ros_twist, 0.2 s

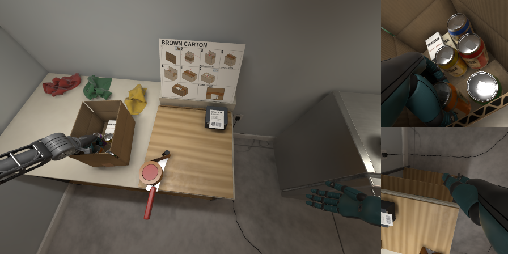R 349 -333 1128, 42 85 -31, -6 -32 -95, 30, tips 56 103 75, 27 143 97, 5 153 102, -18 145 97. L 381 494 895, -25 -1 -97, -94 -23 24, 46, tips 14 -15 124, 23 -76 125, 6 -76 125, -10 -43 56. Base. Head 10 62. Camera 223 11 1597, 46 8 -88, 17 -98 0

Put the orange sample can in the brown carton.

right_twist: {linear: {x: 0.000, y: 0.000, z: 0.000}, angular: {x: 0.00, y: 0.00, z: 0.00}}
right_gripper: {position: 0.029}
right_thumb: {thumb_x: 0.000, thumb_y: 0.000, thumb_z: 0.000}
right_index: {index_x: 0.000, index_y: 0.000, index_z: 0.000}
right_middle: {middle_x: 0.000, middle_y: 0.000, middle_z: 0.000}
right_ring: {ring_x: 0.000, ring_y: 0.000, ring_z: 0.000}
left_twist: {linear: {x: -0.002, y: 0.000, z: -0.047}, angular: {x: 0.00, y: 0.00, z: 0.00}}
left_gripper: {position: 0.031}
left_thumb: {thumb_x: 0.000, thumb_y: 0.000, thumb_z: 0.000}
left_index: {index_x: 0.000, index_y: 0.000, index_z: 0.000}
left_middle: {middle_x: 0.000, middle_y: 0.000, middle_z: 0.000}
left_ring: {ring_x: 0.000, ring_y: 0.000, ring_z: 0.000}
cmd_vel: {linear: {x: 0.000, y: 0.000}, angular: {z: 0.00}}
head: {pan: 0.00, tilt: 0.00}
